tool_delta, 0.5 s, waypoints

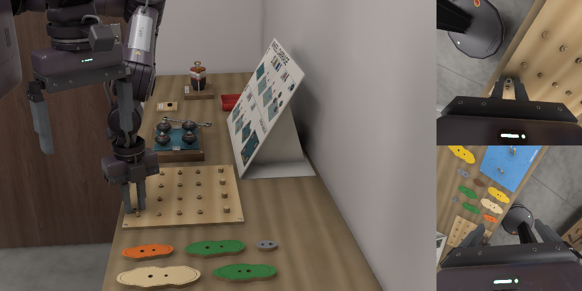R -187 259 660, 0 100 0, -77 0 -64, 110. L -195 557 973, 0 100 0, 87 0 50, 21. Base. Camera 571, -1 39 92, 100 2 0

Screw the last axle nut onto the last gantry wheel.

R500500500 L498499501500500480486 B500500500
